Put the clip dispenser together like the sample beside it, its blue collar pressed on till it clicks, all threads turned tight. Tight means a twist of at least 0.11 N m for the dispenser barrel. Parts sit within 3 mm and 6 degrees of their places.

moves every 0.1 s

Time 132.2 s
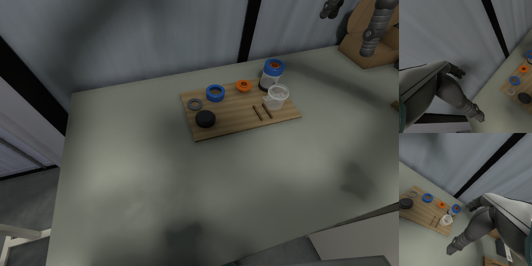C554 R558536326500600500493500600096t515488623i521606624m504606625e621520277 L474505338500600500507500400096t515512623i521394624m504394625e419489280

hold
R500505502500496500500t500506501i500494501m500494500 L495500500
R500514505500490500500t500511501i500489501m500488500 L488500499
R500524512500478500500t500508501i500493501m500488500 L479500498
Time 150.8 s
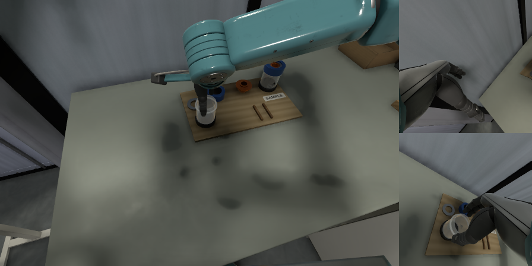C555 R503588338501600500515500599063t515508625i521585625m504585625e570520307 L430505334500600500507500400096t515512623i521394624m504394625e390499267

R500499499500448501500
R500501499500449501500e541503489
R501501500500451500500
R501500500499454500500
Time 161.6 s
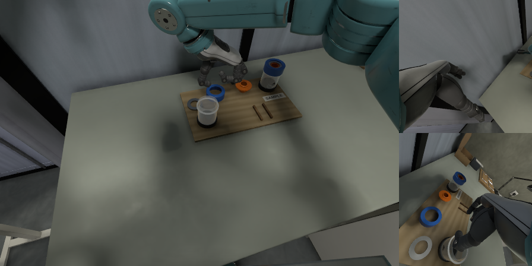C554 R515583348500600500599500516031t517515610i516577609m506544575e551522308 L430505334500600500507500400096t515512623i521394624m504394625e390499267

R522510522500474500500t499503497i500497499
R521510522500474500500t500504499
R520511522501474500500t500501500i501496499m500500499
R521512522501474500500i500499500e531499498
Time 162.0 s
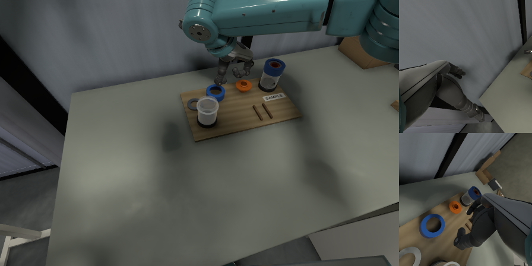C554 R524588357500600500585500552025t516519607i516574607m506544575e563522308 L430505334500600500507500400096t515512623i521394624m504394625e390499267

R520512521500475500500t500502499i500497499e530501497
R519512520500476501500t500501500i499501501e528503497
R518513518500478501500i500501500e527504496
R516512516500480500500
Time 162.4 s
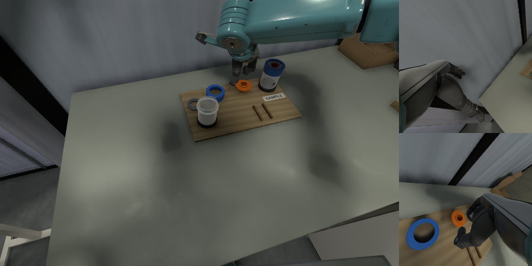C554 R532593366500600499562500578023t516520607i516573608m506544574e575523307 L430505334500600500507500400096t515512623i521394624m504394625e390499267

R512511513501485500500
R508509509501489500500
R506508506500493500500
R504506504500496501500
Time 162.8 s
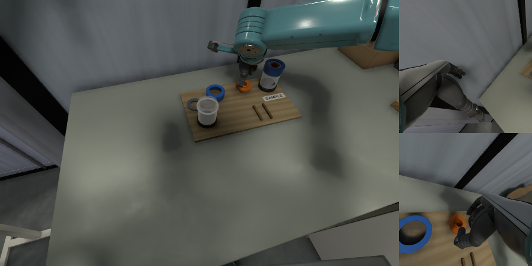C554 R536597370501600500547500588024t516520607i517574607m506544574e580526306 L430505334500600500507500400096t515512623i521394624m504394625e390499267

R502504502500498501500
hold
hold
hold
R500505500t501505499i500495500
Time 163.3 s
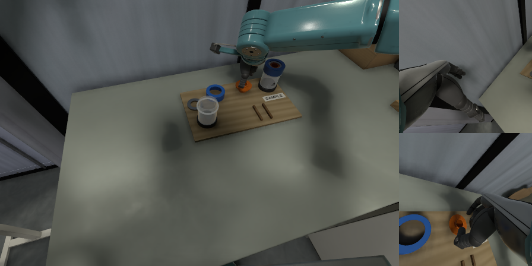C554 R536598370500600500545500589024t516520607i517574607m506544574e581526306 L430505334500600500507500400096t515512623i521394624m504394625e390499267

R500509500
R499511500t501505500
R499510500i501495500
R500508500
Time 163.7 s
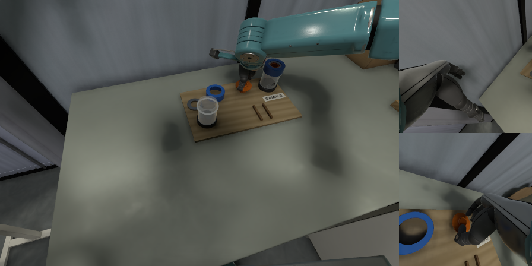C554 R536602370500600500545500589016t517526606i517568607m506544574e580529307 L430505334500600500507500400096t515512623i521394624m504394625e390499267

R501505500t500501500i500495500
Rt500502500i500495501
Rt500503500
Rt500499500i500499500
